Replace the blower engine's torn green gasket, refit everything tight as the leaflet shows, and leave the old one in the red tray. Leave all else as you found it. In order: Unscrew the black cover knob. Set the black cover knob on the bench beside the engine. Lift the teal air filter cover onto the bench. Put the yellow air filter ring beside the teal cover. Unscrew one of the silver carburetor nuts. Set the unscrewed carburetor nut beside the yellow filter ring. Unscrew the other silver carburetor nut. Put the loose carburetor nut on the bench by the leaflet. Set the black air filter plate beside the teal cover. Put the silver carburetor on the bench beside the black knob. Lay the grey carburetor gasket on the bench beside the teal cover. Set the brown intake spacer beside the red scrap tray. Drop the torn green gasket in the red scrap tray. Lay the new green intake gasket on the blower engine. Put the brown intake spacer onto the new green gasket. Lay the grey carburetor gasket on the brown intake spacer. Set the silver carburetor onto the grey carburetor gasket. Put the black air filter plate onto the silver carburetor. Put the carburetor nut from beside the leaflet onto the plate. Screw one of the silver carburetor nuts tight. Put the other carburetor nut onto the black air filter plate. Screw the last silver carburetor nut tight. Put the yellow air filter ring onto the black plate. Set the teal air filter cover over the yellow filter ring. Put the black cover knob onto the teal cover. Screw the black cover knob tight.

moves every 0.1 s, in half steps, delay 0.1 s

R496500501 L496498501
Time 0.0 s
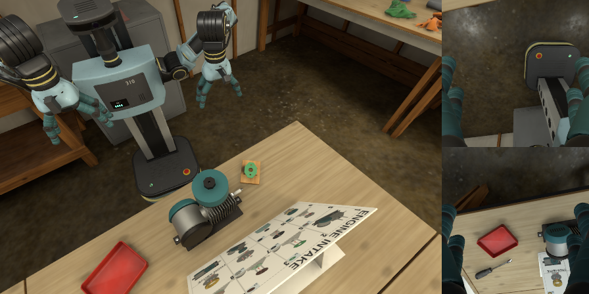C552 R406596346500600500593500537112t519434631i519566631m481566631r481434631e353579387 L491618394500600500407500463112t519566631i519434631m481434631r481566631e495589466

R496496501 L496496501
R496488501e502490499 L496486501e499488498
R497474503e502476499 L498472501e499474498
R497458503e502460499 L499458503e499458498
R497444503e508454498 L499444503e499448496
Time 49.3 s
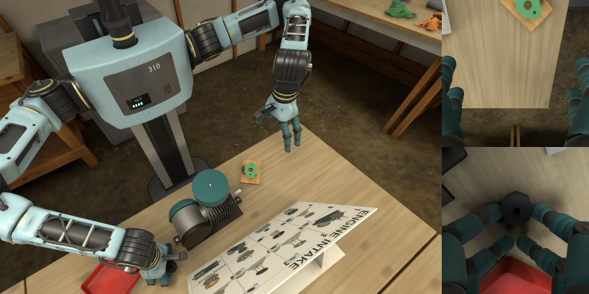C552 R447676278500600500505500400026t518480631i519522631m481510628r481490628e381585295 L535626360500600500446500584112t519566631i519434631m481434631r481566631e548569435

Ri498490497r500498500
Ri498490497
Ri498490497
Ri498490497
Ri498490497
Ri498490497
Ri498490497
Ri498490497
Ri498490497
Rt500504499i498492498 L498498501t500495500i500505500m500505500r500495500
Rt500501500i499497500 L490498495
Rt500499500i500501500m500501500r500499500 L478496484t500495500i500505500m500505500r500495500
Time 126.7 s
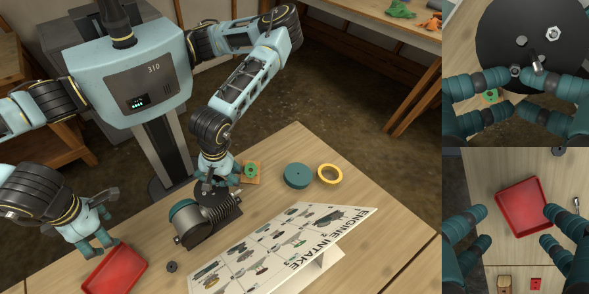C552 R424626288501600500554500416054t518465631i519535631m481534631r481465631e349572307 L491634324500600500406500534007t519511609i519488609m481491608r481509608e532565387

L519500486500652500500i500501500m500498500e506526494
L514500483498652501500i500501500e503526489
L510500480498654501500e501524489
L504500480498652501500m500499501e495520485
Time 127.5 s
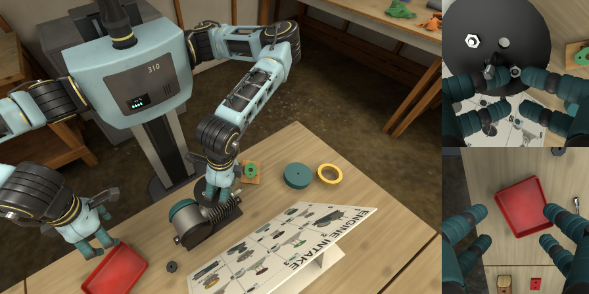C552 R424626288501600500554500416054t518465631i519535631m481534631r481465631e349572307 L494634318500600501541500591007t519512609i519488609m481489609r481511609e533572384

hold
hold
hold
Lt500495500i500505500m500505500r500495500
L499500504497490499500
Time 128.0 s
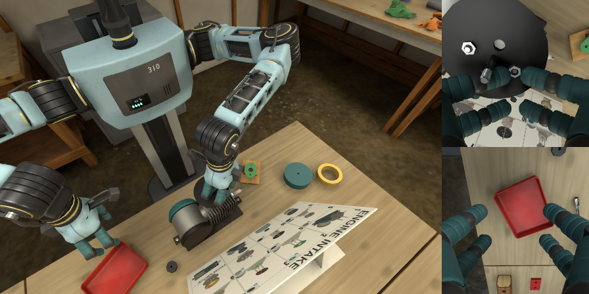C552 R424626288501600500554500416054t518465631i519535631m481534631r481465631e349572307 L494634318500600501550500587007t519512609i519488609m481489609r481511609e533573383

L501500510497450499500t500495500i500505500m500505500r500495500
L504500518497406499500t500500499i500501499m500501499r500499499e506486513
L503502524500370500500t500498498i500504497m500503497r500497497e507484515
L500502527500354500500t500496497i500506496m500505496r500495496e505478515
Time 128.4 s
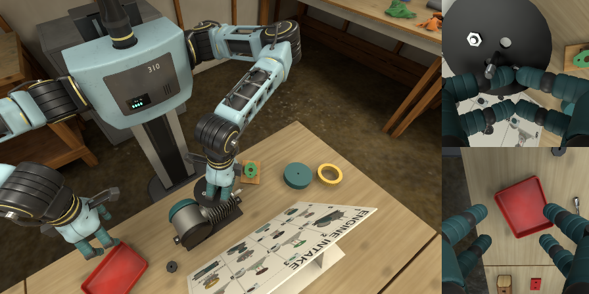C552 R424626288501600500554500416054t518465631i519535631m481534631r481465631e349572307 L494634319500600499521501598001t519508609i519491609m481493609r481507609e533572384

L496500527500348500500i500507496m500506496r500494496e502478514
L491500526500348500500t500495498e499478511
L486500523500348500500t500495497i500508495m500506496r500494496e496478508
L483502520500348500500i500509494e492478502
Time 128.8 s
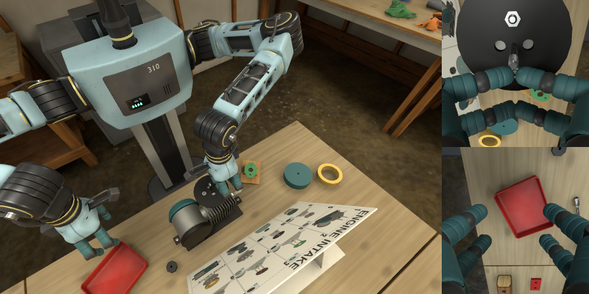C552 R423626288501600500554500416054t518465631i519535631m481534631r481465631e349572307 L493634323500600499441501580000t519508609i519491609m481494608r481506608e534569387

L480502515500346500500e487476498
L480502510500354500500t500494496i500510493m500507495r500493495e486476496
L486502509500394500500e488484495
L492502507t500493495i500511492m500508494r500492494e492492496
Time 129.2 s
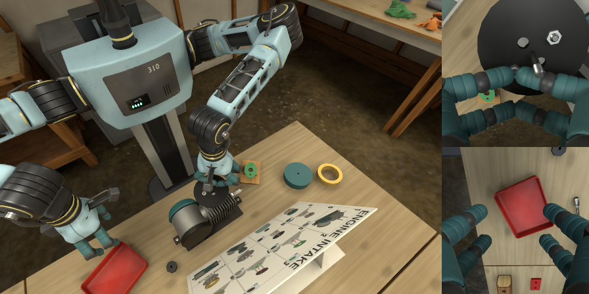C552 R423626288501600500554500416054t518465631i519535631m481534631r481465631e349572307 L490634324500600499400501509000t519508609i519491609m481494608r481506608e532564387

hold
Li500512491m500509493r500491493
Lt500492494i500513490
Lm500510492r500490492
Lt500496497i500507495m500505496r500495496
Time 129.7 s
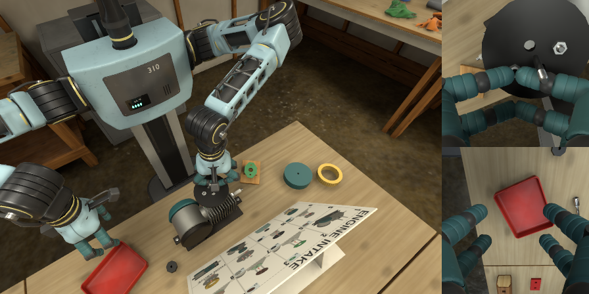C552 R423626288501600500554500416054t518465631i519535631m481534631r481465631e349572307 L489634324501600499400501493000t519508609i519491609m481495608r481505608e531563387

Lt500501500i500499500m500499500r500501500
L506502505501528502500t500502500i500498500m500498500r500502500
L514502504501574502500t500504500i500496500m500497500r500503500
L518500498500616500500e513522502
L523500493500640500500e513524500
